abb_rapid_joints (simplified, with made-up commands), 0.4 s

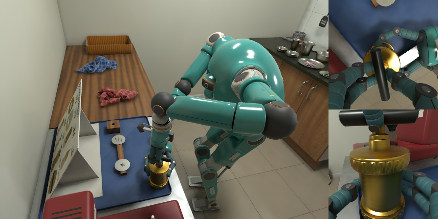R joints 74 -15 -56 49 101 -13 22, 415 427 58, 14 98 -15, 99 -14 1, 57, tips 0 -40 145, 12 34 146, -12 34 146. L joints 70 106 -50 110 -76 82 -89, 414 433 148, -1 -1 -100, -43 -90 2, 9, tips 0 10 145, 12 -18 146, -12 -14 146. Torso joints 419. Camera 463 943 737, -8 -80 -59, -100 5 7
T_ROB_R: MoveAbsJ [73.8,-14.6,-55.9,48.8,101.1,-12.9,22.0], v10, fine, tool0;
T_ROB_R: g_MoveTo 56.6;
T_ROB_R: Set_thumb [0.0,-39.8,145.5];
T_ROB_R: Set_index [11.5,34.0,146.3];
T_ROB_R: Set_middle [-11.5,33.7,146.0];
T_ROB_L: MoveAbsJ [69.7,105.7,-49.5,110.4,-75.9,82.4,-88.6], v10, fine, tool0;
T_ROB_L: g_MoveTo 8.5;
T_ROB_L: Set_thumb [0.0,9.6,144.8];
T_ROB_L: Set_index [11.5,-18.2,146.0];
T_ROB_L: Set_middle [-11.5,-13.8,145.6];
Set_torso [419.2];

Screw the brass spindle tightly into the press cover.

T_ROB_R: MoveAbsJ [73.9,-14.5,-56.1,48.9,100.9,-12.8,22.3], v10, fine, tool0;
T_ROB_R: g_MoveTo 41.5;
T_ROB_R: Set_thumb [0.0,-11.3,138.5];
T_ROB_R: Set_index [11.5,13.5,141.6];
T_ROB_R: Set_middle [-11.5,14.2,141.7];
T_ROB_L: MoveAbsJ [69.6,105.7,-49.5,110.5,-75.9,82.4,-88.6], v10, fine, tool0;
T_ROB_L: g_MoveTo 0.0;
T_ROB_L: Set_thumb [0.0,-13.2,131.6];
T_ROB_L: Set_index [11.5,3.3,136.7];
T_ROB_L: Set_middle [-11.5,-1.3,140.5];
